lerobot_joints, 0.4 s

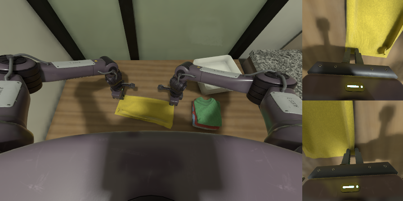R joints 61 30 -94 82 -68 -21 58, 444 -133 14, -2 0 -100, 98 -17 -2, 14. L joints 74 32 -111 78 -58 -8 36, 485 190 14, 0 0 -100, -99 17 0, 13. Torso joints 812. Base. Head 0 64. Camera 117 0 722, 43 0 -90, 0 -100 0
{"right_j1.pos": 61.5, "right_j2.pos": 30.4, "right_j3.pos": -94.0, "right_j4.pos": 81.7, "right_j5.pos": -68.2, "right_j6.pos": -20.7, "right_j7.pos": 58.2, "right_grip.pos": 13, "left_j1.pos": 73.5, "left_j2.pos": 32.3, "left_j3.pos": -111.0, "left_j4.pos": 77.7, "left_j5.pos": -57.9, "left_j6.pos": -7.8, "left_j7.pos": 36.0, "left_grip.pos": 11, "t1.pos": 812.0, "forward.pos": 0.0, "left.pos": 0.0, "turn_left.pos": 0.0, "pan.pos": 0.1, "tilt.pos": 64.0}

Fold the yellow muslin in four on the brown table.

{"right_j1.pos": 61.3, "right_j2.pos": 30.3, "right_j3.pos": -94.1, "right_j4.pos": 81.4, "right_j5.pos": -67.9, "right_j6.pos": -20.7, "right_j7.pos": 58.0, "right_grip.pos": 8, "left_j1.pos": 73.3, "left_j2.pos": 32.2, "left_j3.pos": -111.1, "left_j4.pos": 77.5, "left_j5.pos": -57.7, "left_j6.pos": -7.8, "left_j7.pos": 35.9, "left_grip.pos": 6, "t1.pos": 811.5, "forward.pos": 0.2, "left.pos": 0.0, "turn_left.pos": 0.0, "pan.pos": 0.1, "tilt.pos": 64.0}
